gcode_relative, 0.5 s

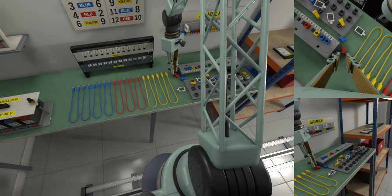R 680 -139 897, -22 -12 -97, -50 86 1, 26. Base. Camera 49 195 1579, 53 -12 -84, -22 -98 0

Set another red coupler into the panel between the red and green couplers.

G91 G1 X-3.0 Y-1.9 Z-16.7
